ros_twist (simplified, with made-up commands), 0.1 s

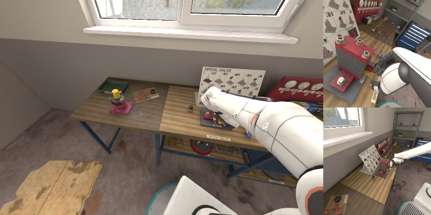R 549 132 128, 19 9 -98, 46 -89 1, 27, tips 21 42 177, 33 90 178, 9 91 178, -14 57 94, -30 55 85. Base. Camera 5 203 687, 56 40 -73, 58 -82 0

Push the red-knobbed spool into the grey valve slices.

twist: {linear: {x: -0.032, y: -0.054, z: -0.007}, angular: {x: 0.00, y: 0.00, z: 0.00}}
gripper: {position: 0.029}
thumb: {thumb_x: 0.000, thumb_y: 0.000, thumb_z: 0.000}
index: {index_x: 0.000, index_y: 0.000, index_z: 0.000}
middle: {middle_x: 0.000, middle_y: 0.000, middle_z: 0.000}
ring: {ring_x: 0.000, ring_y: 0.000, ring_z: 0.000}
little: {little_x: 0.000, little_y: 0.000, little_z: 0.000}
cmd_vel: {linear: {x: 0.000, y: 0.000}, angular: {z: 0.00}}
